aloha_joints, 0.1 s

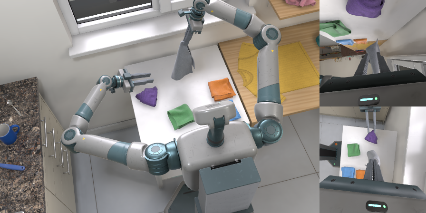R joints 109 22 -78 77 -68 96 -25, 647 -35 1172, 1 30 -95, 100 -5 -1, 3. L joints 69 60 -72 100 -42 47 114, 626 178 975, 15 -91 -37, 99 17 0, 32. Torso joints 636. Base. Camera -530 254 2536, 52 -5 -85, -22 -97 -8
[1.200, 1.051, -1.259, 1.748, -0.736, 0.821, 1.983, 0.25, 1.898, 0.376, -1.366, 1.343, -1.185, 1.671, -0.444, 0.02, 0.636, 0.000, 0.000, 0.000]

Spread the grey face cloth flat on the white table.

[1.195, 1.042, -1.252, 1.736, -0.723, 0.831, 1.970, 0.25, 1.917, 0.380, -1.389, 1.366, -1.190, 1.653, -0.265, 0.03, 0.636, 0.000, 0.000, 0.000]
